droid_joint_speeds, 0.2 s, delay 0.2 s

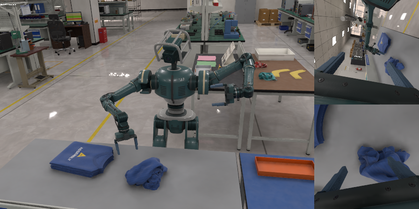R joints 71 46 -74 88 76 -77 6, 552 -227 954, 20 15 -97, -57 82 1, 106. L joints 13 123 -31 115 25 76 155, 328 276 1239, 11 -99 -11, 0 11 -99, 110. Torso joints 444. Base. Camera 1876 243 1875, -89 -18 -41, -18 98 -4

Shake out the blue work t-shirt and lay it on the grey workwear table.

[-0.22, -0.20, -0.06, -0.35, -0.13, 0.26, -0.14, 0.20, -0.01, 0.00, 0.00, 0.00, 0.00, 0.00, 0.00, 0.00, 0.000, 0.000, 0.000, 0.00]
